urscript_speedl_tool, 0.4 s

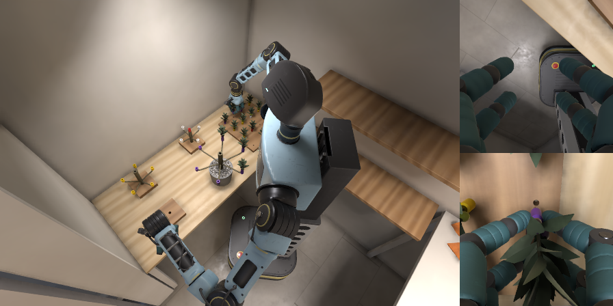R 44 1131 1076, 0 100 1, -71 0 70, 6, tips 19 -11 131, 19 11 130, -19 6 128, -19 -7 128. L -224 1006 256, 0 100 0, 11 0 99, 39, tips 19 27 131, 19 -28 131, -19 -28 131, -19 28 131. Base. Camera 1201, 1 83 56, 100 -1 0

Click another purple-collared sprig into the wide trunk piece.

speedl(in_tool([0.115, -0.026, -0.171, 0.00, 0.00, 0.02]), a=5) # right
rq_move(255) # right
set_thumb([0.000, 0.019, -0.008]) # right
set_index([0.000, -0.027, -0.014]) # right
set_middle([0.000, -0.023, -0.013]) # right
set_ring([0.000, 0.024, -0.013]) # right
speedl(in_tool([0.000, 0.000, 0.000, 0.00, 0.00, 0.00]), a=5) # left
rq_move(166) # left
set_thumb([0.000, 0.000, 0.000]) # left
set_index([0.000, 0.000, 0.000]) # left
set_middle([0.000, 0.000, 0.000]) # left
set_ring([0.000, 0.000, 0.000]) # left
set_base([0.000, 0.000, 0.000])
